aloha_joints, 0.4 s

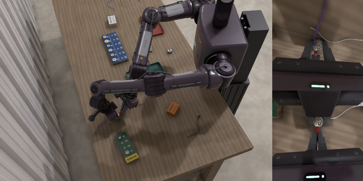R joints 96 -14 -113 67 -55 -5 -40, 532 185 28, 35 21 -91, 56 -83 3, 4. L joints 98 13 -138 46 -70 55 -28, 574 207 18, -31 -17 -94, 49 -87 0, 28. Torso joints 711. Base. Camera 433 986 1380, 2 -57 -82, -100 4 -4
[1.702, 0.220, -2.405, 0.803, -1.227, 0.956, -0.497, 0.26, 1.675, -0.245, -1.971, 1.175, -0.958, -0.088, -0.703, 0.03, 0.711, 0.000, 0.000, 0.000]

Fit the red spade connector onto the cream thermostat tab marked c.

[1.697, 0.212, -2.414, 0.790, -1.226, 0.972, -0.503, 0.40, 1.673, -0.250, -1.973, 1.165, -0.959, -0.083, -0.707, 0.21, 0.711, 0.000, 0.000, 0.000]
